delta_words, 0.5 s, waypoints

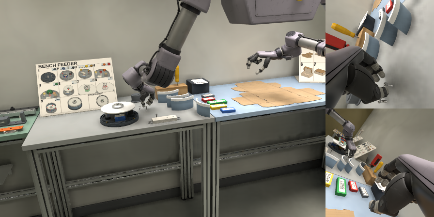R 481 325 1469, -55 83 12, -81 -56 18, 40, tips 15 19 124, 23 74 126, 5 75 125, -11 40 66, -27 38 60. L -115 464 1385, -18 94 30, -72 9 -69, 20, tips 15 -30 125, 22 -64 125, 5 -64 126, -11 -40 66, -27 -38 59. Base. Camera 503, -2 34 94, 100 6 0

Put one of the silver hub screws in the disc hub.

R right 0 tipaway 0 open 1t501498500i500501500m500500500r500500500l500500500 L left 1 down 12 away 1 tipnear 1 close 5t500495500i500502500m500504500r500500500l500500500 B501499500
